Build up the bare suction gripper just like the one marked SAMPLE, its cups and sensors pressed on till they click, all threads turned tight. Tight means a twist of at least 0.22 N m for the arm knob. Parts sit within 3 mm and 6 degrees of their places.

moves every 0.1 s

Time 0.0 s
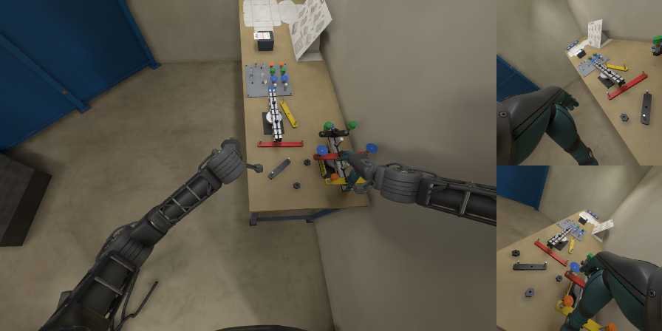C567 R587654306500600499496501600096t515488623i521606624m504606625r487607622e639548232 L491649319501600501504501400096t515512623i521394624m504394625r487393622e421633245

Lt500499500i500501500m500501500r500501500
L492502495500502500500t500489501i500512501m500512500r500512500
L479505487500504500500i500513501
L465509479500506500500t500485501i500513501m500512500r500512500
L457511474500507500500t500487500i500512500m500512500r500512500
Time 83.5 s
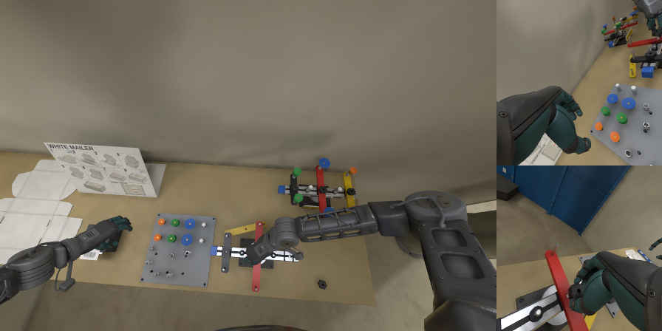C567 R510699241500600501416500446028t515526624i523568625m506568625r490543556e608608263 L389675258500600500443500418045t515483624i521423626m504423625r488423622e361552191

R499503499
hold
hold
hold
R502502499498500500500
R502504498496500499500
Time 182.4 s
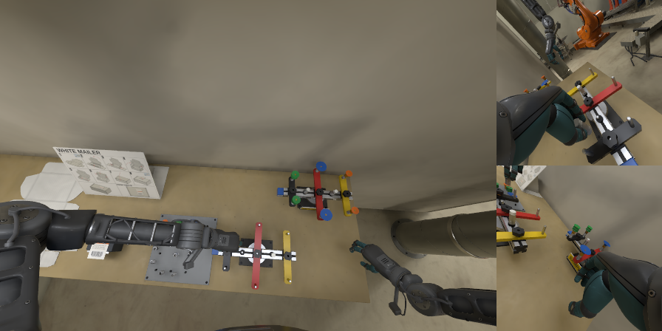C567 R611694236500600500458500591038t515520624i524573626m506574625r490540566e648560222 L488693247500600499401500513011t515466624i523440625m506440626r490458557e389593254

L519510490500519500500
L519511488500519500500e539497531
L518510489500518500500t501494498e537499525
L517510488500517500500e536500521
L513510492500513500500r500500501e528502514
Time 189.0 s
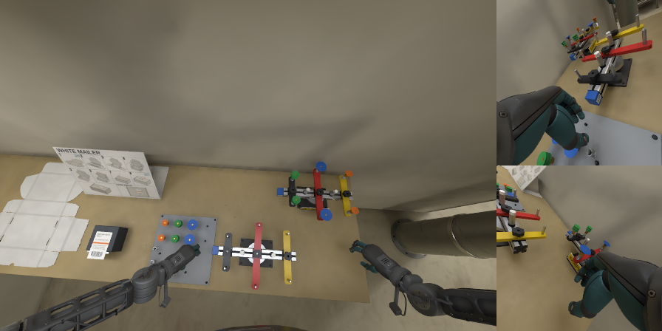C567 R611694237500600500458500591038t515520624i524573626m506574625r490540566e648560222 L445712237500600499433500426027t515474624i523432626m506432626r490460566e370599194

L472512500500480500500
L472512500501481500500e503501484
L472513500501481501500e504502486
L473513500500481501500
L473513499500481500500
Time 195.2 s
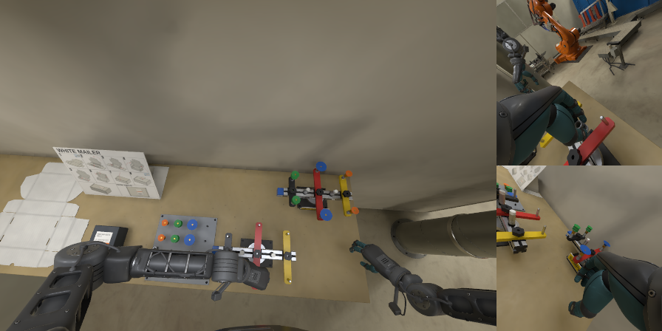C567 R611694237500600500458500591038t515520624i524573626m506574625r490540566e648561222 L513693221500600500408500538009t515466624i524442625m506441625r490459560e402626236

L532500495500519500500e542505532
L532501495500518500500
L533501495499518500500
L533500494499519500500
L533500494500519500500
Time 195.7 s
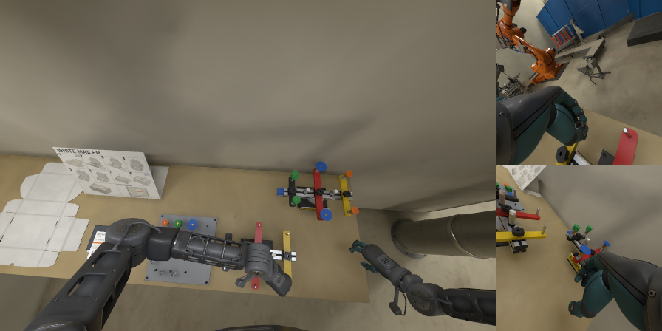C567 R611694237500600500458500591038t515520624i524573626m506574625r490540566e648560222 L530693218499600500427500568009t515466624i524442625m506441625r490459560e426628250

L533501494500519500500
L531501495500518500500
L529501495499517500500
L523503496499513500500
L514508497500508499500e520504493
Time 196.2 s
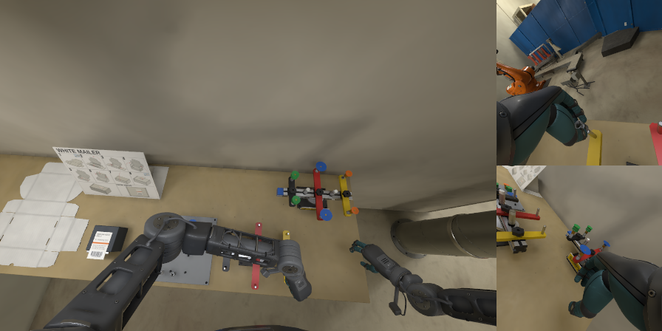C567 R611694237500600500458500591038t515520624i524573626m506574625r490540566e648560222 L545695215499600500449500586009t515466624i524442625m506441625r490459560e449627254

L505509499e508506491
L501505499500501500500
hold
hold
hold
hold
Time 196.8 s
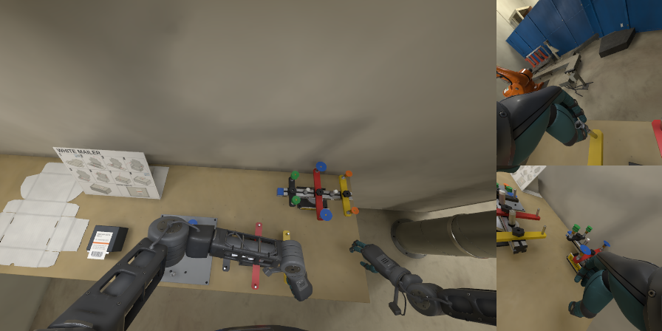C567 R611695237500600500458500591038t515520624i524573626m506574625r490540566e648561221 L546697215500600500451500587009t515466624i524442625m506441625r490459560e451629251

L500504500
L500508500
L500509500
L500508500
L500513500e500508490
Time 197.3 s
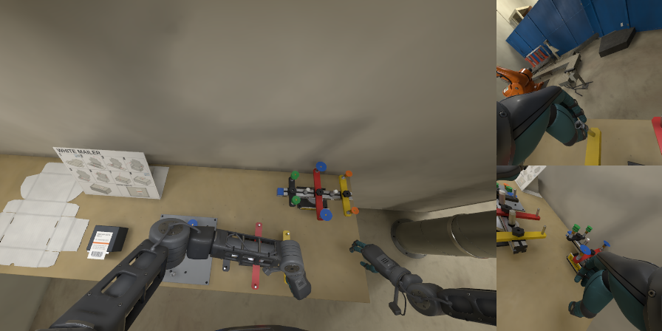C567 R611695237500600500458500591038t515520624i524573626m506574625r490540566e648561221 L546700215500600500451500587009t515466624i524442625m506441625r490459560e451630250

L499519500e500513482
L499523499e500515478
L499522500e501513480
L500514500e501508487
L500505500
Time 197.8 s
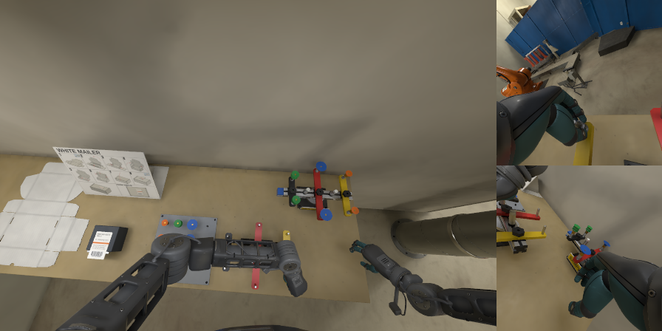C567 R611694236500600500458500591038t515520624i524573626m506574625r490540566e648560222 L546710215500600500451500587009t515466624i524442625m506441625r490459560e452636241

L500500500
hold
Lt501496499i499502500m500502499
Lt500499500i500501500m500501500
Lt500501500i500499500m500499500
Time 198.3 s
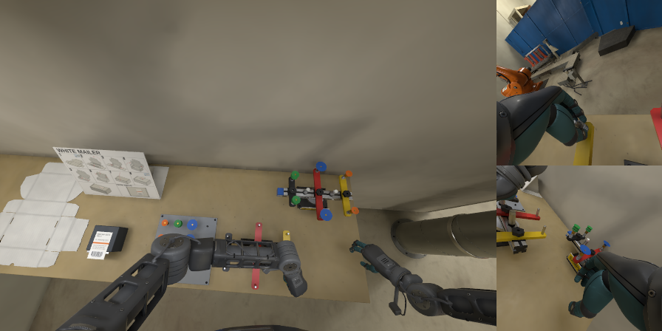C567 R611694237500600500458500591038t515520624i524573626m506574625r490540566e648561222 L546710215500600500451500587010t515467624i524442625m506441626r490459560e452636241

Lt500503500i500497500m500497500
Lt500503500i500496500m500496500
hold
Li500497500m500497500r500500502
Lr500501504
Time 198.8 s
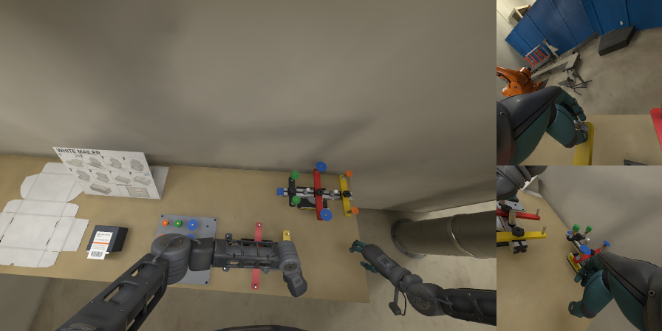C567 R611694237500600500458500591038t515520624i524573626m506574625r490540566e648561222 L545710215500600500451500587018t515470624i524437625m506437626r490459561e452636241

L500498500r500501504
L500485500r500501503
L498472500500499500500t500504500i499496500m500496500r500500502
L487470501500493500500
L473476501500486500500r500500501
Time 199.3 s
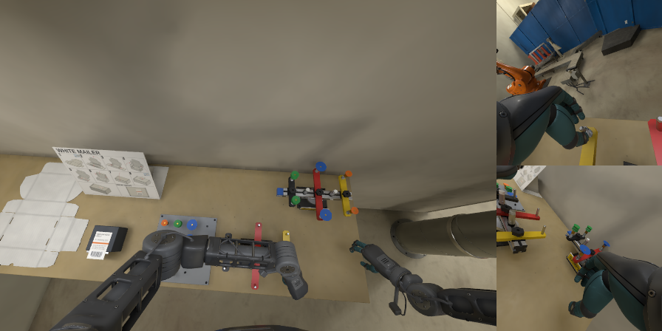C567 R611694237500600500458500591038t515520624i524573626m506574625r490540566e648561222 L542700215500600500445500583025t515473624i523433625m506432626r490460566e446635243

L464485501500482500500
L463492501500481500500t500501500
L463495500500481500500
L462496500500481500500
L462497500500481500500
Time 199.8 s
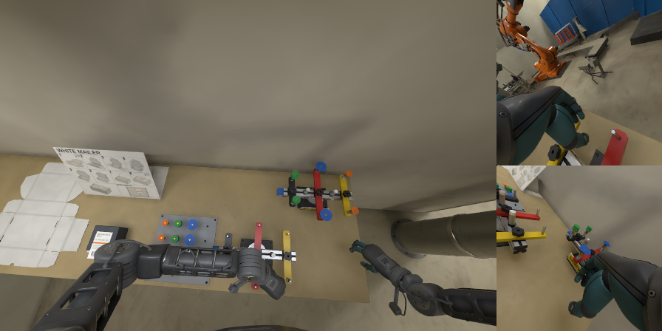C567 R611694237500600500458500591038t515520624i524573626m506574625r490540566e648560222 L524696216500600500422500562027t515474624i523433625m506432626r490460566e419634237

L462497501500481500500
L462498501500481500500
L462499500500481500500
L463501500500481501500
L463503500500481501500
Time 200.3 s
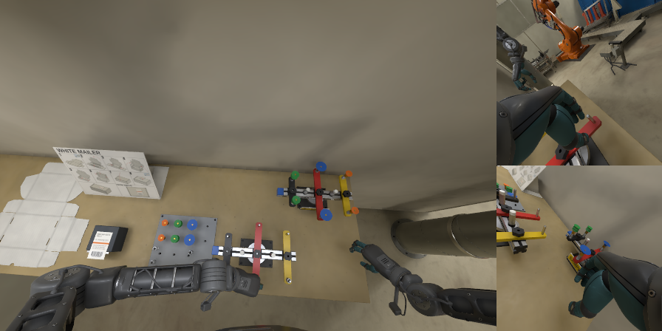C567 R611694237500600500458500591038t515520624i524573626m506574625r490540566e648560222 L502695216500600499404500527027t515474624i523433625m506432626r490460566e395626222

L462504501501481500500
L462504500501481500500
L462504500500481500500
L463504501500481500500
L462505501501481500500
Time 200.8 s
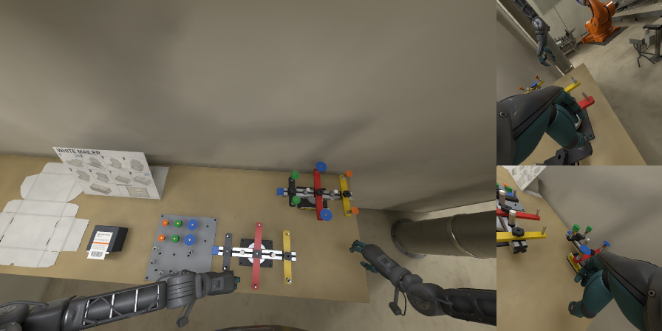C567 R611694237500600500458500591038t515520624i524573626m506574625r490540566e648561222 L484696217500600499400500496027t515474624i523433625m506432626r490460566e378613206

L462507500501481500500
L463511500500481500500
L463515501500481500500
L462517501501481500500
L462517500501481501500
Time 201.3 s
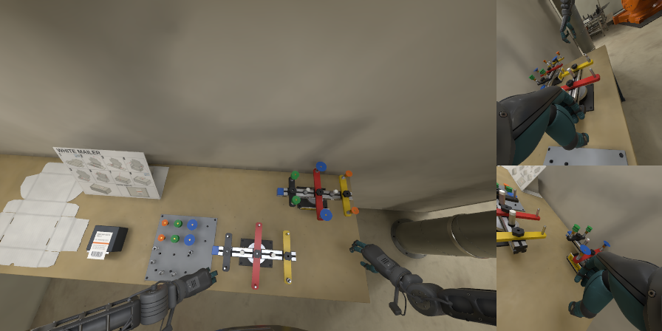C567 R611694237500600500458500591038t515520624i524573626m506574625r490540566e648561222 L462704217501600500409500458027t515474624i523433625m506432626r490460566e371601192

L463518500500481500500
L463518501500480500500
L463518500500480500500
L463518500501481501500
L463518500501481501500
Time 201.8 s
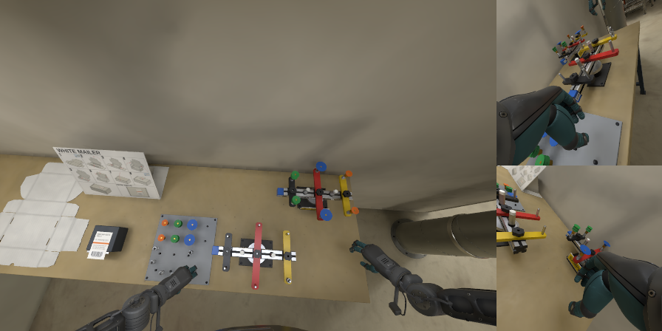C567 R611694237500600500458500591038t515520624i524573626m506574625r490540566e648561222 L443713218500600500429500429027t515474624i523433625m506432626r490460566e373596174

L462518500500480500500
L462518500500480500500
L462518501500481501500
L463518500500481501500
L466517501501482501500
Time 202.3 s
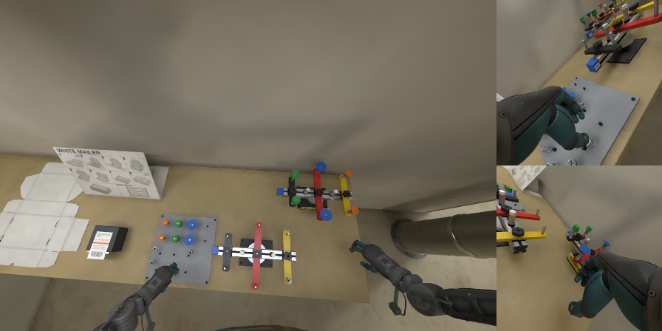C567 R611694237500600500458500591038t515520624i524573626m506574625r490540566e648561222 L423723218501600500459500409027t515474624i523433625m506432626r490460566e387599154

L476517500501487501500
L487516500500493501500
L495510501500497500500
hold
hold
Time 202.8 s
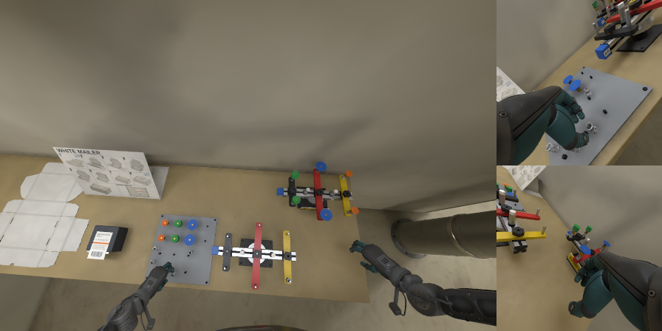C567 R611694237500600500458500591038t515520624i524573626m506574625r490540566e648561222 L418728218500600500468500405027t515474624i523433625m506432626r490460566e395605149

hold
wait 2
L504509500
L508518500
L508520500
L503515500499500501500
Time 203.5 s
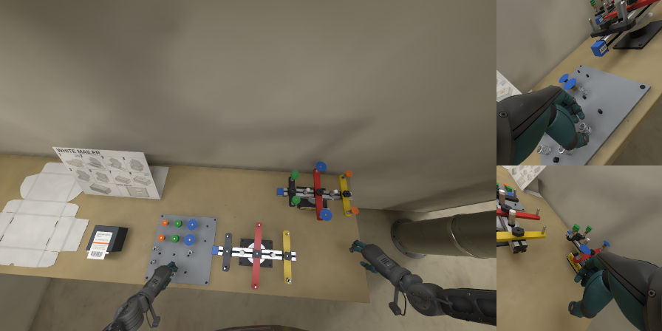C567 R611694237500600500458500591038t515520624i524573626m506574625r490540566e648561222 L420734218500600500467500405027t515474624i523433625m506432626r490460566e399610150

L500508500
L500503500500500500500
hold
Lt500494500i500506500m500507500
Lt500497500i500502500m500501500
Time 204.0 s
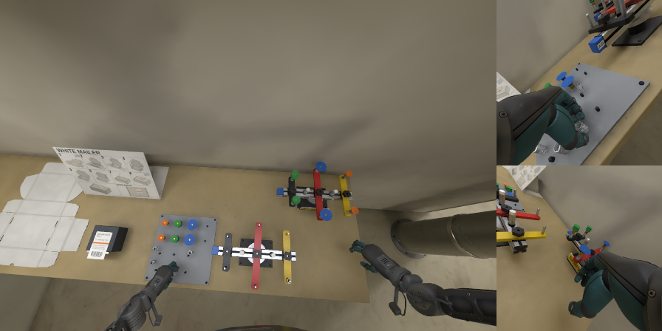C567 R611694237500600500458500591038t515520624i524573626m506574625r490540566e648561222 L420736218500600500467500405025t515473624i523433625m506433626r490460566e400612150

Lt500495499i500502499m500503499r500500498
Lt500496500i500505500m500506500r500500501
Li500504500m500505500r500500501
Lm500505500r500500501
Lt500496500i500504500m500504500
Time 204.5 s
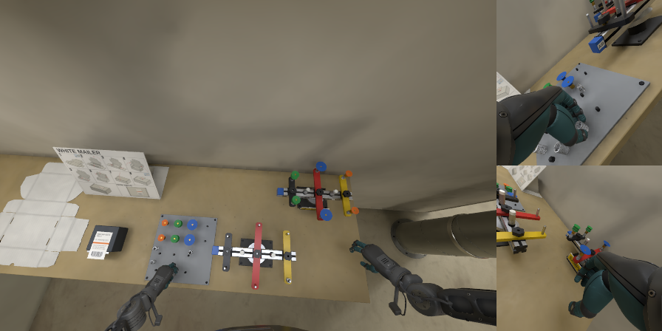C567 R611694237500600500458500591038t515520624i524573626m506574625r490540566e648561222 L420736218500600500467500405013t515468624i523439625m506440626r490460566e400611150

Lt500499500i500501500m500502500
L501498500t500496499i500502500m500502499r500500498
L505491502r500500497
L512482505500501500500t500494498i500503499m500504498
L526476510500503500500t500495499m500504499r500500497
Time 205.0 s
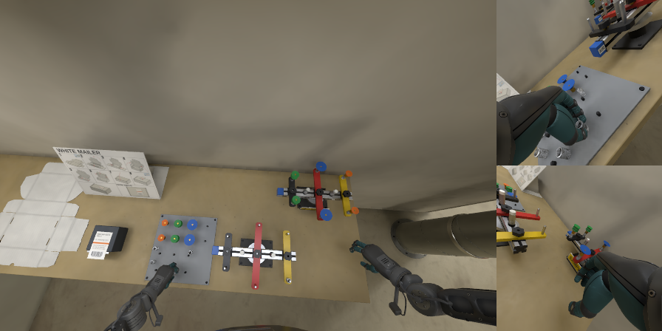C567 R611694237500600500458500591038t515520624i524573626m506574625r490540566e648561222 L422732219500600500467500406010t515466624i524441626m506441625r490460564e397609151

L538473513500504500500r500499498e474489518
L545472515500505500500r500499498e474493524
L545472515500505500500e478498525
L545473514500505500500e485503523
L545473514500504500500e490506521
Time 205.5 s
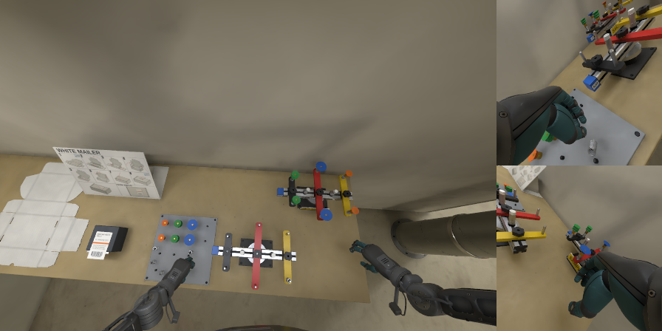C567 R611694237500600500458500591038t515520624i524573626m506574625r490540566e648560222 L442719226499600500460499408004t515463624i524443625m506444625r490459561e385606162

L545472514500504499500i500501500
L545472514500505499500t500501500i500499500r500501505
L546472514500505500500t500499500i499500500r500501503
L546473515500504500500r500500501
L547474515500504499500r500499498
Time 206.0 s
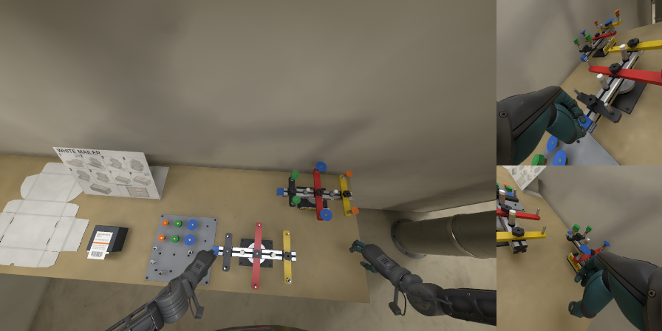C567 R611694237500600500458500591038t515520624i524573626m506574625r490540566e648561222 L469703234499600500452500412002t515461623i523443625m506445625r490460564e387615169

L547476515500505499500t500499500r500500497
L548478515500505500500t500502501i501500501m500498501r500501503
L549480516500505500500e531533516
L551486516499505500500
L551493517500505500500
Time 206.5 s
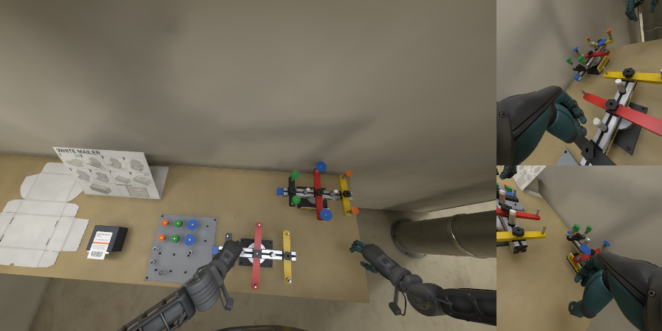C567 R611694237500600500458500591038t515520624i524573626m506574625r490540566e648561222 L494692242499600500445499417004t515463624i524443626m506443625r490460566e403631176

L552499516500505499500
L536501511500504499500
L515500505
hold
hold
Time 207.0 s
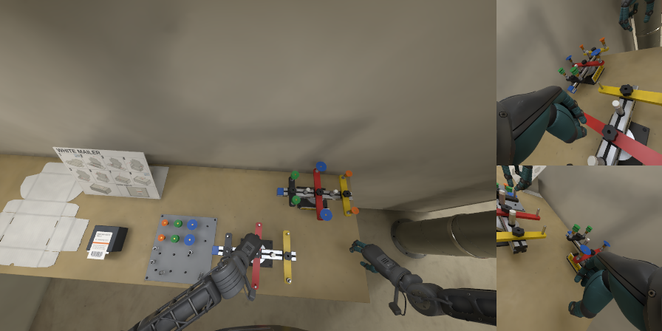C567 R611694236500600500458500591038t515520624i524573626m506574625r490540566e648560222 L509691246500600500440500420004t515463624i524443626m506443626r490460566e416639181

hold
L492501496500505500500t500512500i500488500m500489500
L483501491500511500500
L474502487500515500500
L471503485500517500500
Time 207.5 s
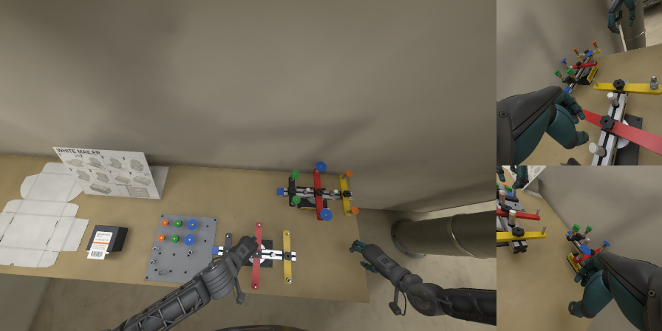C567 R611694237500600500458500591038t515520624i524573626m506574625r490540566e648560222 L503692243500600500430500429026t515473624i524432626m506433625r490460566e406635184

L470503484500518500500
L470502485499519500500
L470502484499519500500
L469502485499519500500
L469503484499518500500
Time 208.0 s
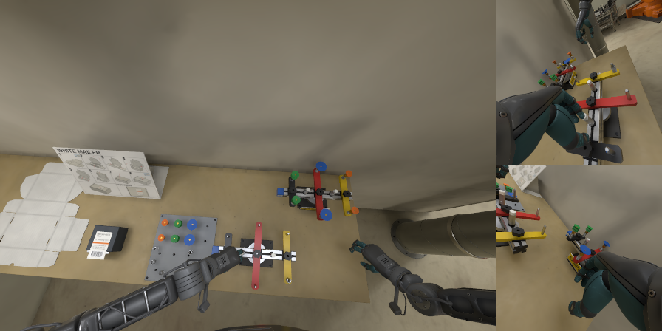C567 R611694236500600500458500591038t515520624i524573626m506574625r490540566e648560222 L487693234499600500410499457028t515475624i524431626m506432626r490460566e384620193

L470503485500518499500
L470504484500519499500
L470506484499519500500
L473511486499516500500
L478516488499514500500
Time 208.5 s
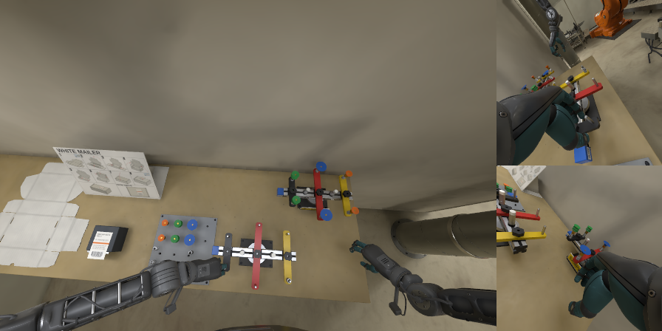C567 R611694237500600500458500591038t515520624i524573626m506574625r490540566e648560222 L472696226500600500401500488028t515475624i524431626m506432626r490460566e373605201

L481521490499512500500
L484524491500510500500
L485526491500510500500
L485526492500510500500
L485525493500510500500
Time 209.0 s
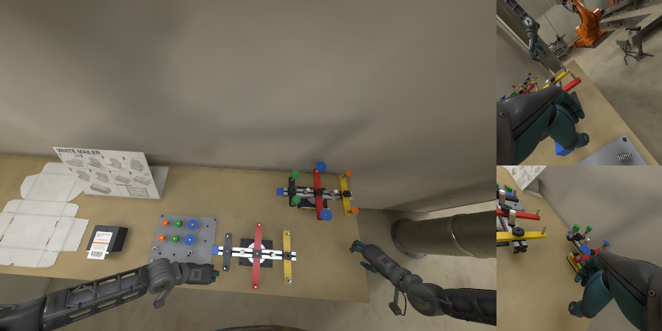C567 R611694237500600500458500591038t515520624i524573626m506574625r490540566e648560222 L463709221500600500400500508028t515475624i524431626m506432626r490460566e372604206

L485525491499509500500
L485526491499509500500
L485526493500510500500
L485525493500510500500
L485525492500509500500
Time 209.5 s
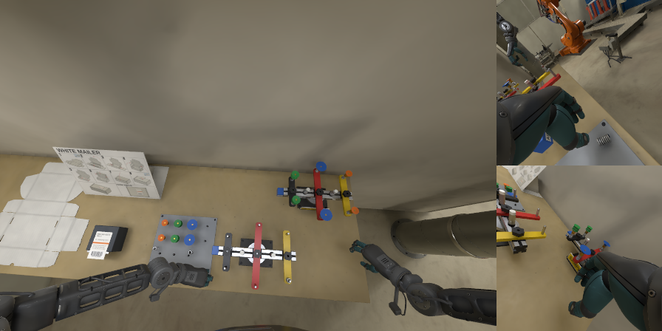C567 R611694237500600500458500591038t515520624i524573626m506574625r490540566e648560222 L455723217500600499403500525028t515475624i524431626m506432626r490460566e375607211

L489524494500507500500
L494520496500504500500
L498512498500502500500
hold
hold
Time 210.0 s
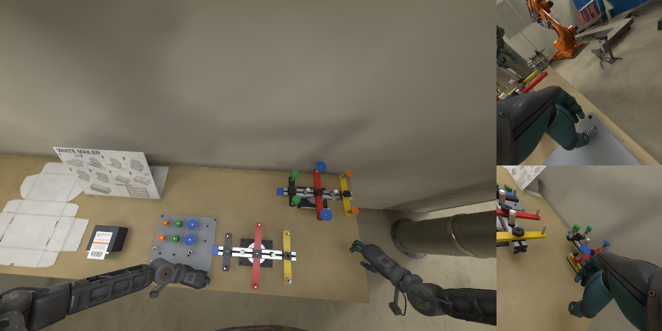C567 R611694237500600500458500591038t515520624i524573626m506574625r490540566e648560222 L451731215500600499405501532028t515475624i524431626m506432626r490460566e378611212

hold
L499500500
hold
hold
hold
L501507501500499501500
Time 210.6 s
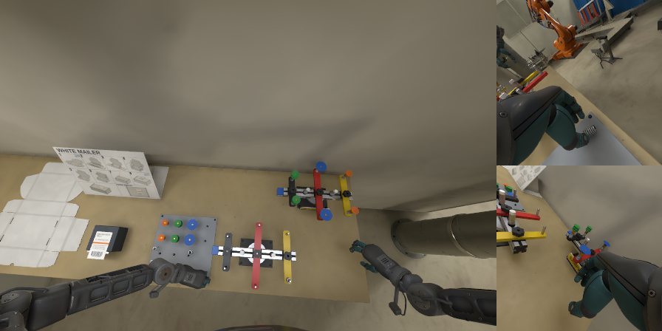C567 R611694237500600500458500591038t515520624i524573626m506574625r490540566e648560222 L451731215500600499405500532028t515475624i524431626m506432626r490460566e378611212

L501513502500497501500
L501515502
L500514501
L500511500
L500508500
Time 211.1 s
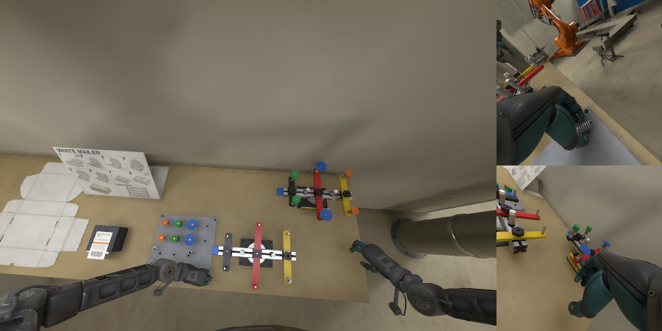C567 R611694237500600500458500591038t515520624i524573626m506574625r490540566e648560222 L452738216499600499405500530028t515475624i524431626m506432626r490460566e381616212

L499505500
hold
Lm500499500
Lt500494500i500505500m500505500
hold
Li500506500
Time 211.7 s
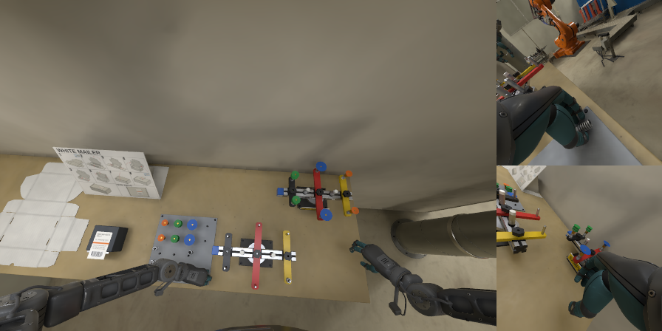C567 R611694237500600500458500591038t515520624i524573626m506574625r490540566e648561222 L452739216500600499405500530021t515471624i524433626m506436625r490460566e382617211

Lt500495500i500507500m500505500
Lt500496500i500506500m500505500
Lt500496500i500507500m500505500
Lt499500500i499508499m500501500
Lt500498499i499504499m500502499
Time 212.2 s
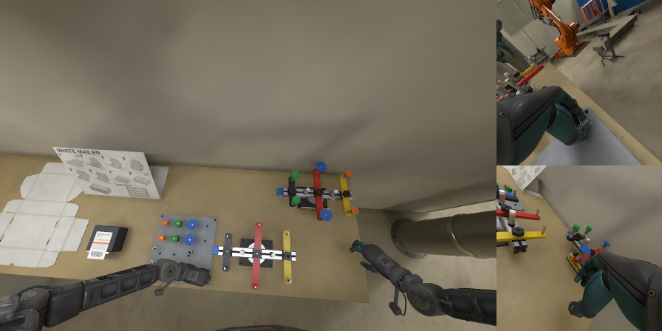C567 R611694237500600500458500591038t515520624i524573626m506574625r490540566e648561222 L452738216500600499404500530013t515468625i524439627m507440626r490460566e382617211

Lt500493498i499504498m500503498r500499499
Lt501491498r500500497
hold
Lm499503499r500500497
Lt501493498r500500497
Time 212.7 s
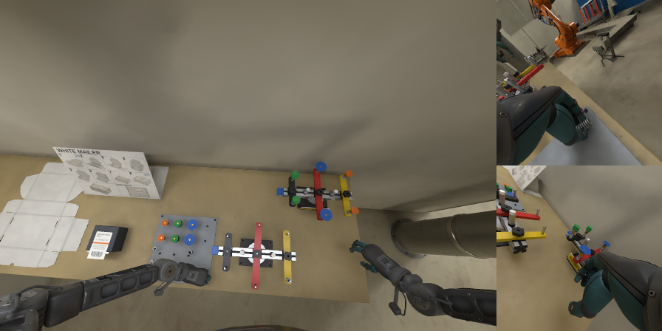C567 R611694237500600500458500591038t515520624i524573626m506574625r490540566e648560222 L452739216500600499405500530012t515467625i524440626m507440625r490460563e382617211

Li499504499
Lm500504499r500499498
L499500500
L499491500e495493504
L500481500r500499499e490486504
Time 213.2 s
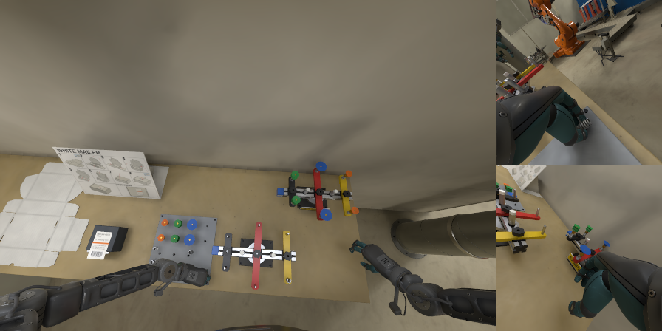C567 R611694237500600500458500591038t515520624i524573626m506574625r490540566e648560222 L451738216499600499405500530012t515467625i524440626m506440626r490459560e381615212

L501476503499498500500e489484503
L503477505496495500500
L506479509491491500500
L508481513488488501500
L510482515486487501500
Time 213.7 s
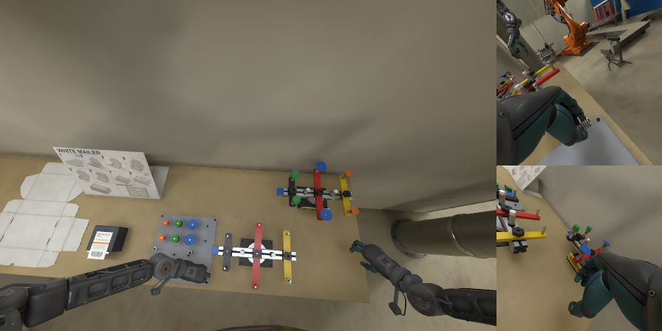C567 R611694237500600500458500591038t515520624i524573626m506574625r490540566e648561222 L454726219499599488402501518012t515467625i524440626m506440626r490458559e377610214

L510481515486486500500
L509481515486486500500
L508482515486486501500
L509482515486486501500
L509482514487486500500
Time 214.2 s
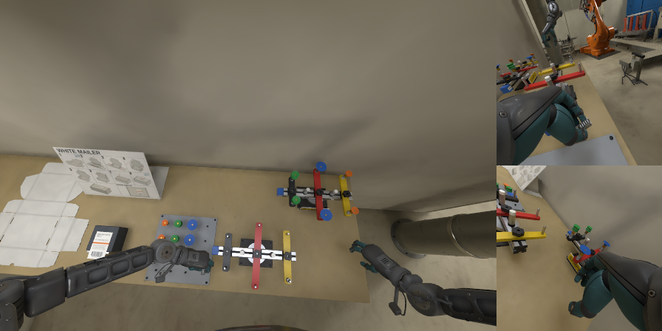C567 R611694237500600500458500591038t515520624i524573626m506574625r490540566e648561222 L459716226504593463400501492012t515467625i524440626m506440626r490458559e376608217

L508483514487486499500
L507485514487486498500
L508487514487486496500
L508490513487487495500
L507492513487487494500
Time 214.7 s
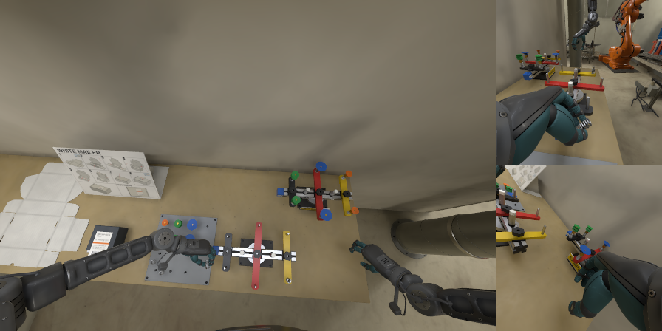C567 R611694237500600500458500591038t515520624i524573626m506574625r490540566e648561222 L463707232520581445406501467012t515467625i524440626m506441626r490458559e377608218

L507493514488486494500
L507494513488486494500
L508494513488486494500
L507494513488486493500
L507494512488486493500
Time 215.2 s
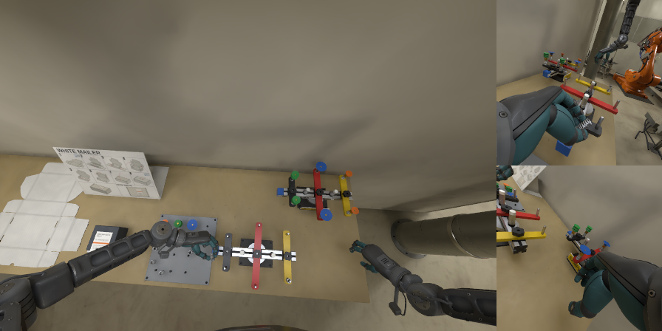C567 R611694237500600500458500591038t515520624i524573626m506574625r490540566e648561222 L468703239544563436417501444012t515467625i524440626m506441626r490458559e379612216

L507495512489486492500e504507496
L507495512490486491500
L507495511491486490500e507512487
L508496510491486490500e510516480
L508496510491486489500e512518477
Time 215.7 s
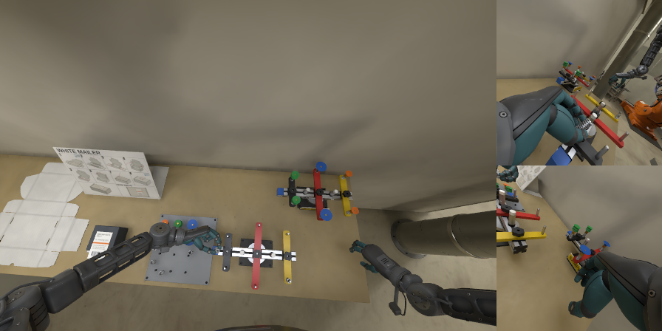C567 R611694237500600500458500591038t515520624i524573626m506574625r490540566e648561222 L472700245566544439432501427012t515467625i524440626m506441626r490458559e382618211

L507496511492486489500e514519476
L507497511492486489500e516519475
L508498510493486489500e520520475
L508499510494486488500e524521474
L508500510494486488500e528521475
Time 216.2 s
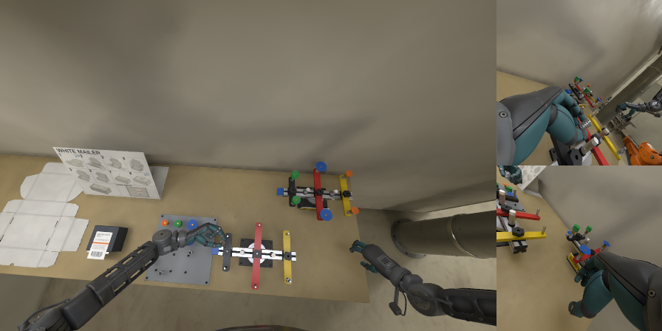C567 R611694237500600500458500591038t515520624i524573626m506574625r490540566e648560222 L478697252588518456455501411012t515467625i524440626m506441626r490458559e392628198

L508500509495486488500e529519477
L508501508495487489500e528516481
L505505506497491492500e524514489
L503509503498495496500e518511496
L502507501499498498500
